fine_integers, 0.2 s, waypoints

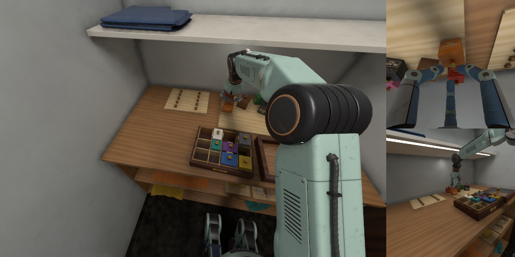R 680 105 108, 38 -10 -92, 67 72 20, 32, tips 0 -24 147, 21 12 147, -21 12 147. Base. Camera 66 222 560, 62 10 -78, 16 -99 0
67961,10514,10761,10492,25327,789,3174,0,-2360,14695,2051,1219,14665,-2089,1213,14656,0,0,0

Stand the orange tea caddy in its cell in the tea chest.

67888,10715,10344,10609,25654,645,2190,0,-1760,14695,1713,962,14659,-1689,913,14656,-12,8,0
